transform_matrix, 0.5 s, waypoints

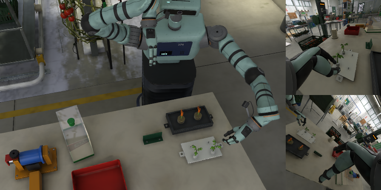R 444 -144 345, 0 0 -100, 100 0 0, 81, tips 13 -10 103, 18 89 104, 3 90 105. L 689 158 83, -30 -53 -79, -87 49 0, 5, tips 13 -26 103, 13 -51 104, 5 -36 61. Camera 1305 -227 1110, -65 3 -76, 5 100 0
right matrix: 0.000 1.000 -0.002 0.444 1.000 0.000 0.000 -0.144 0.000 -0.002 -1.000 0.345; gripper: 0.081; thumb: 0.013 -0.010 0.103; index: 0.018 0.089 0.104; middle: 0.003 0.090 0.105
left matrix: -0.389 -0.869 -0.305 0.689 -0.690 0.494 -0.529 0.158 0.610 0.005 -0.792 0.083; gripper: 0.005; thumb: 0.013 -0.026 0.103; index: 0.013 -0.051 0.104; middle: 0.005 -0.036 0.061

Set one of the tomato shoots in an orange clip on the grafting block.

right matrix: -0.002 1.000 -0.003 0.445 1.000 0.002 0.001 -0.144 0.001 -0.003 -1.000 0.345
left matrix: -0.209 -0.946 -0.247 0.729 -0.611 0.324 -0.722 0.147 0.763 0.000 -0.646 0.053; gripper: 0.000; thumb: 0.013 -0.031 0.103; index: 0.014 -0.048 0.103
